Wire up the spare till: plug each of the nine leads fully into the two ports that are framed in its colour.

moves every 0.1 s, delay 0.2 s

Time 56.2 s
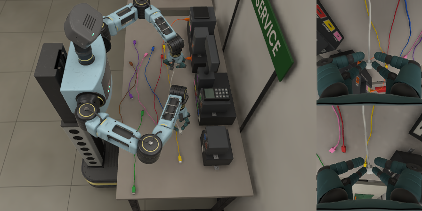C558 R526789398508597475595500530018t519483609i519517609m481514630r481487629e490728342 L524778488508597525405499532017t519517609i519484609m481486630r481513629e478720538

R501510474500463500500e478497471 L500513426499535500500
R501513475500463500500e477501473 L501514426499535500500
R501514476500464500500e476501474 L501515426499535499500
R502517478500464500500 L502517427499535499500
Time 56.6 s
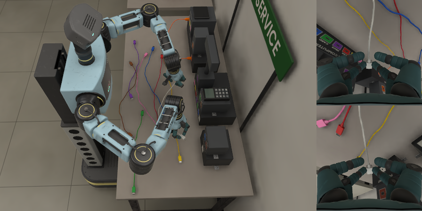C558 R527792388519597482570500572018t519483609i519517609m481514630r481487629e481727329 L525784459518597519429499570017t519517609i519484609m481486630r481513629e491721518

R504517480500464500500 L503520429499535499500
R506518483500464500500 L504527436499534500500
R508517485500466500500 L506534445499532500500
R511517490500471500500 L512539462499527500500
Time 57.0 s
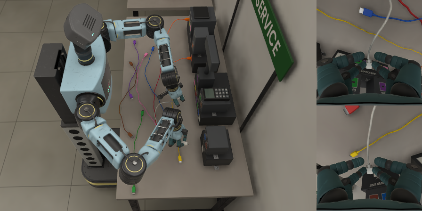C558 R528798381524597492534500594018t519483609i519517609m481514630r481487629e474728322 L526790434524597511463499593017t519517609i519484609m481486630r481513629e495725500

R513516493500477500500 L518538478498521499500
R514516498500485500500 L521531492498513499500
R513514500 L518522500499507499500
R508509501 L511512502499503499500
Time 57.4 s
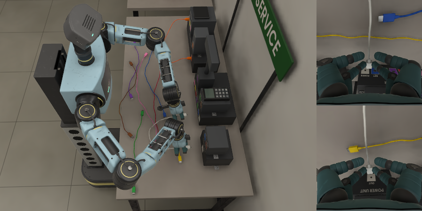C558 R532804377525597500501499600018t519483609i519517609m481514630r481487629e472729321 L530803420525597503493499600017t519517609i519484609m481486630r481513629e495733491

hold
hold
hold
R499499501499500499500
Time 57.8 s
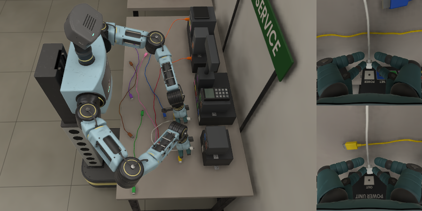C558 R536807377525597501497499600018t519483609i519517609m481514630r481487629e473730322 L534807420526597501497500600017t519517609i519484609m481486630r481513629e495734490

hold
hold
hold
hold
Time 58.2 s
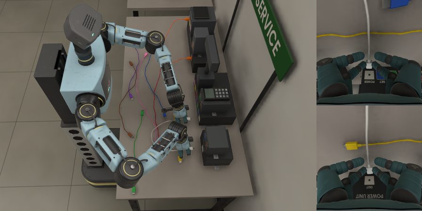C558 R536807377526597501497500600018t519483609i519517609m481514630r481487629e473730322 L534807420526597501497500600017t519517609i519484609m481486630r481513629e495734490

hold
R499498502 L499500502
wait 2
L499499502
hold
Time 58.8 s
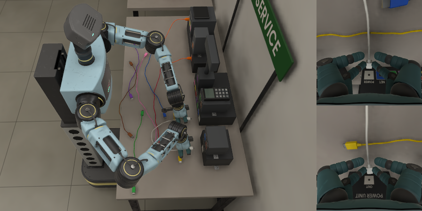C558 R536807377526597501497500600018t519483609i519517609m481514630r481487629e473730322 L534807421526597501497500600017t519517609i519484609m481486630r481513629e494734490

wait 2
R506500501501502499500 L506499501
R513500502501504499500 L513500501
R520501502501506498500 L520500501499500499500
R522501502501507498500e513501512 L522500501
R518501501e511499510 L518499502498500499500
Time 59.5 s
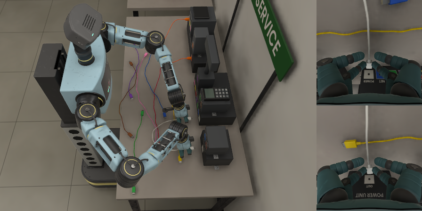C558 R538807377526596501500499600018t519483609i519517609m481514630r481487629e475731323 L537807421526597501497500600017t519517609i519484609m481486630r481513629e494735489

R513499501 L513499502
R507499502500501499500 L507499502
R505498502 L505499501
R504499501 L503499501
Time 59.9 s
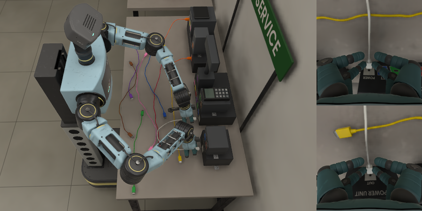C558 R545808377528596500505498600018t519483609i519517609m481514630r481487629e478731326 L543808421526597499497502600017t519517609i519484609m481486630r481513629e494735488

R503499500 L503499501
R502499501
hold
hold
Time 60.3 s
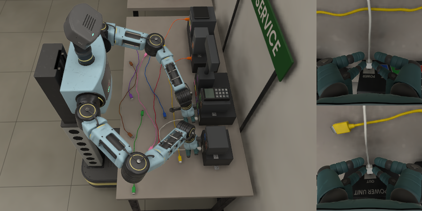C558 R546808377528596500505498600018t519483609i519517609m481514630r481487629e478731326 L545807421526596499497502600017t519517609i519484609m481486630r481513629e494735487

hold
R502500501 L502500501
R504501501 L504501501
R506501501 L507502501
